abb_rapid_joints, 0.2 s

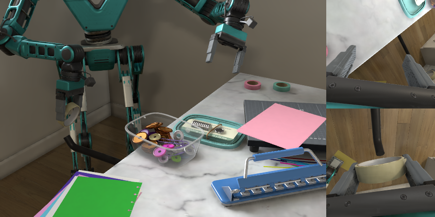R joints 44 24 -63 88 -145 93 -3, 480 -140 674, 17 -16 -97, 81 -54 23, 84. L joints 36 50 -16 82 -107 77 12, 565 374 844, 47 -37 -80, 0 -91 42, 94. Torso joints 112. Camera 1710 -60 1271, -88 18 -44, 20 98 -1
T_ROB_R: MoveAbsJ [44.1,23.9,-63.2,87.7,-144.8,93.0,-3.3], vmax, fine, tool0;
T_ROB_R: g_MoveTo 83.9;
T_ROB_L: MoveAbsJ [35.9,49.9,-15.9,81.7,-106.8,77.2,11.5], vmax, fine, tool0;
T_ROB_L: g_MoveTo 93.9;
Set_torso [112.1];

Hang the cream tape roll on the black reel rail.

T_ROB_R: MoveAbsJ [44.4,25.9,-69.1,86.1,-146.8,92.1,-1.2], vmax, fine, tool0;
T_ROB_R: g_MoveTo 74.0;
T_ROB_L: MoveAbsJ [33.4,53.2,-16.0,84.0,-113.3,74.2,11.7], vmax, fine, tool0;
Set_torso [112.9];
